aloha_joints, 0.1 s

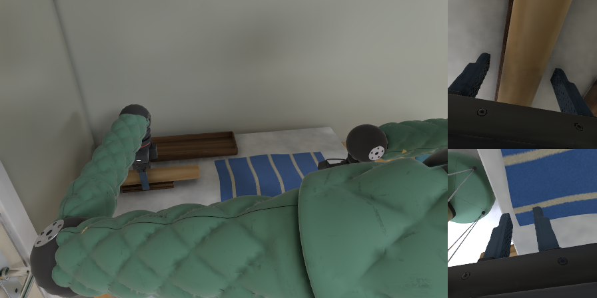R joints 56 28 -86 120 -123 94 7, 527 38 66, 0 0 -100, 99 -13 0, 28. L joints 44 51 -47 76 63 -87 -82, 837 557 33, 0 -1 -100, 99 -11 0, 80. Torso joints 846. Base. Camera -28 496 714, 80 -18 -57, -23 -97 -2
[0.767, 0.895, -0.823, 1.320, 1.103, -1.511, -1.430, 0.73, 0.982, 0.489, -1.501, 2.097, -2.139, 1.643, 0.123, 0.25, 0.846, 0.000, 0.000, 0.000]

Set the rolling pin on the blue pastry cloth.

[0.763, 0.898, -0.821, 1.325, 1.102, -1.503, -1.428, 0.36, 0.982, 0.489, -1.501, 2.097, -2.139, 1.643, 0.123, 0.25, 0.846, 0.000, 0.000, 0.000]
